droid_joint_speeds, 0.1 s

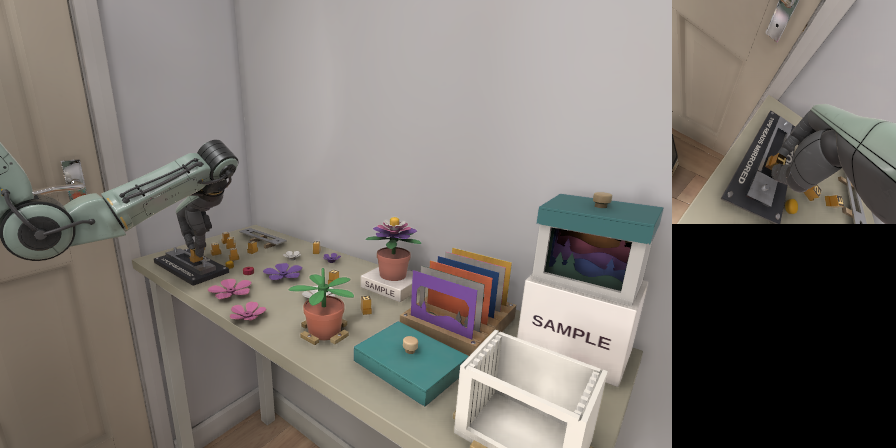R joints 31 16 94 39 -108 -80, 531 -131 63, -1 0 -100, 46 89 -1, 4, tips 19 39 148, 21 71 150, 8 54 76, -13 52 68. Torso joints 681. Base. Camera -236 -774 419, 90 32 -30, 33 -94 -1

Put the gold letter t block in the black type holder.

[-0.01, -0.01, -0.09, -0.02, 0.08, -0.06, 1.00, 0.000, 0.000, 0.000, 0.000, 0.000, 0.000, 0.000, 0.000, 0.000, 0.000, 0.000, 0.000, 0.000, 0.000, 0.000, 0.00]
